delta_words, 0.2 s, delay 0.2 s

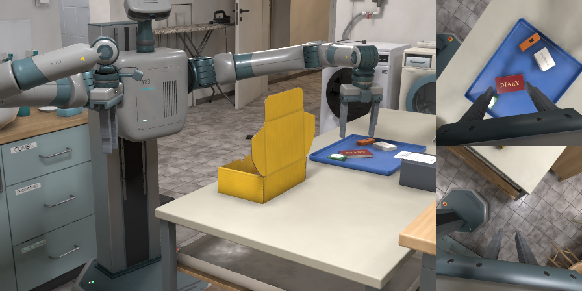R -294 427 1482, 0 100 0, -15 0 -99, 35. L 461 487 1840, -1 99 11, 99 0 14, 89. Base. Camera 570, 0 28 96, 100 0 0

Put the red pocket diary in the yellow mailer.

R right 0 tipaway 0 L down 62 tipaway 0 open 34 B500500500
